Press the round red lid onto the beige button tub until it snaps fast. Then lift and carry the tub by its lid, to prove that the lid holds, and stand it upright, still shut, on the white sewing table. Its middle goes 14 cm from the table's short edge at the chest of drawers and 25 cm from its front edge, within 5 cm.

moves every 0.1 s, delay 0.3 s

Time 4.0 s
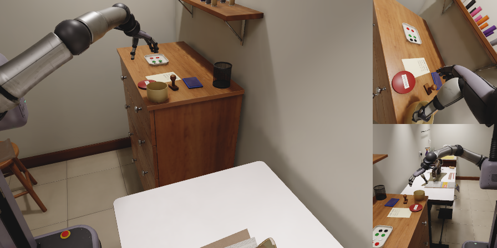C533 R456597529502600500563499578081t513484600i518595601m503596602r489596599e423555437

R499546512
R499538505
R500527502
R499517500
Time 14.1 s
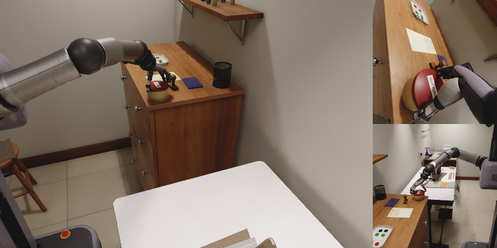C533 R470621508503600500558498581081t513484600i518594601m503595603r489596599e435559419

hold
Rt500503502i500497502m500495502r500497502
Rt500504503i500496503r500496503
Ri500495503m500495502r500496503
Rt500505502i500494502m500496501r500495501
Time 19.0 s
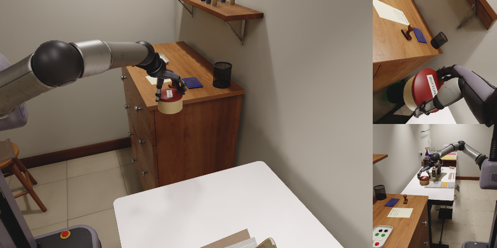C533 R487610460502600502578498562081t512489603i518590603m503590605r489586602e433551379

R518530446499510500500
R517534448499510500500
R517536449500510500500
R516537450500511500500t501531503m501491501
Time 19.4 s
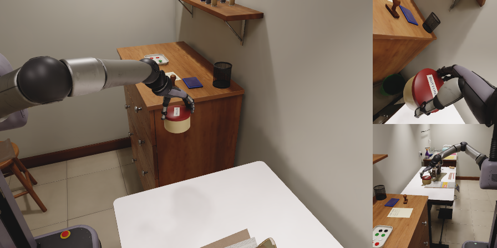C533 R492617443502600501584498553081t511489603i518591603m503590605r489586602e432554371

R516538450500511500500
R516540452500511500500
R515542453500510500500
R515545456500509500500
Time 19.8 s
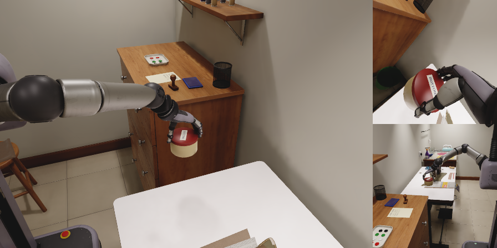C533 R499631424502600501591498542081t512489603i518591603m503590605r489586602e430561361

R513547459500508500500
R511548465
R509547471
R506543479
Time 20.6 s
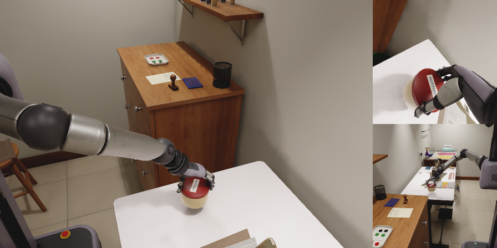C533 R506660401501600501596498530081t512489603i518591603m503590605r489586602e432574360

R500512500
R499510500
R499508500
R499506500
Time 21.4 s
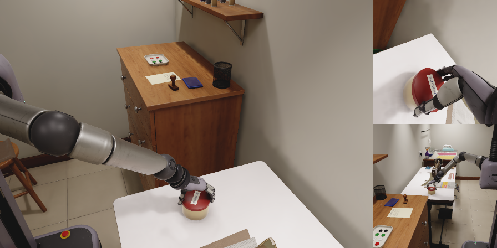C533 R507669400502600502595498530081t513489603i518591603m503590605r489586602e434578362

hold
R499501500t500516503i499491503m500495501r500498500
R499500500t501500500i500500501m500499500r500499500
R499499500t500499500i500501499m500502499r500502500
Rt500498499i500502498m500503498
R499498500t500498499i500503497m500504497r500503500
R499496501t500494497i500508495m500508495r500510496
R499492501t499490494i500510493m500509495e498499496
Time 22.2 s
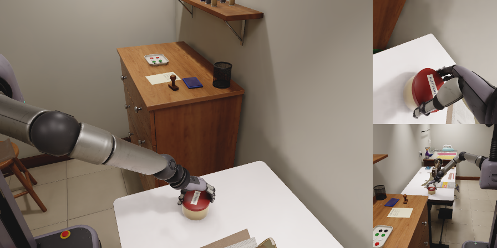C533 R507669400502600501595498530081t513487602i518592603m503591604r489586602e434578362

R498486501t499493495i500506496m501506497r501509495
R498475501t499496497i500501500r500507496
R497464501t500500499
R494455502
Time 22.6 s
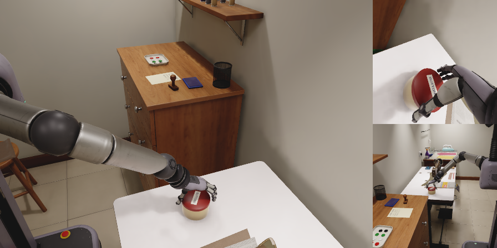C533 R507668400501600501596498530081t513479599i518601597m503600599r489596599e433578361

R490451502
R486448503
R484449503
R484455504e481489480
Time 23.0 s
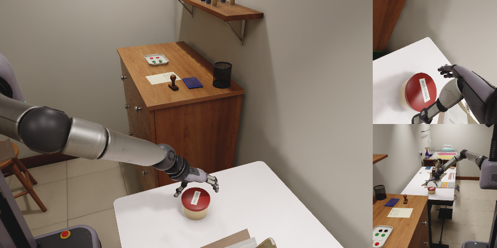C533 R506658400502600501596498529081t512478597i518600598m504601598r489601596e431573358

R485463504
R490475503
hold
R497495501
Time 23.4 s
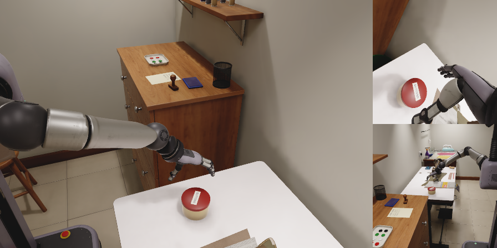C533 R502642401502600501596498529081t513478597i518600598m504601598r489601596e425567351

hold
hold
hold
hold
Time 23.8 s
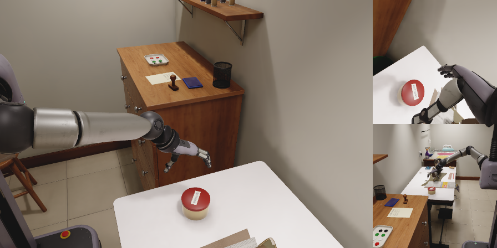C533 R500636401502600501595498530081t513478597i518600598m504601598r489601596e422566349

hold
R500500502
hold
hold
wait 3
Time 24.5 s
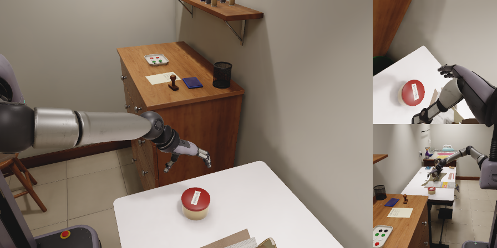C533 R500636401501600501595498530081t513478597i518600598m504601598r489601596e422566349

hold
hold
hold
hold
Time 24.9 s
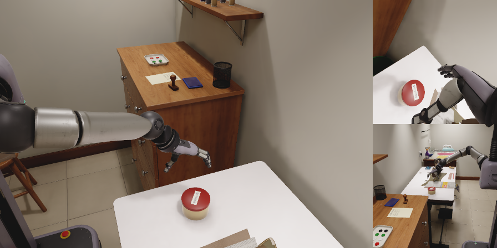C533 R500636401501600501595498530081t513478597i518600598m504601598r489601596e422566349

hold
hold
hold
hold
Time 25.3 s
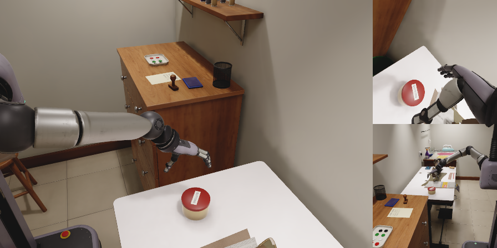C533 R500636401501600501595498530081t513478597i518600598m504601598r489601596e422566349

done
